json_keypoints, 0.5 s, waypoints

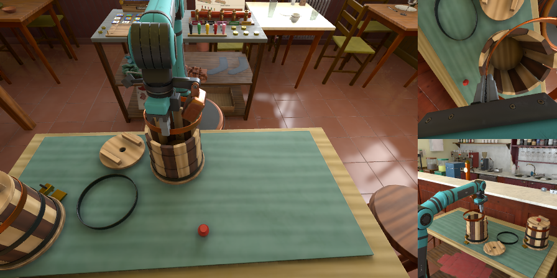R 683 264 254, 11 3 -99, -96 -24 -12, 1. Base. Camera 1002 485 661, -62 -18 -76, -32 95 3
{"arm": {"points": [669.7, 260.9, 373.2, 693.5, 266.5, 255.2, 672.9, 261.3, 252.7]}, "base": [0.0, 0.0, 0.000]}

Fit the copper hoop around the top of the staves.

{"arm": {"points": [666.0, 257.8, 360.5, 693.4, 264.6, 243.5, 674.3, 259.5, 240.4]}, "base": [0.0, 0.1, 0.000]}
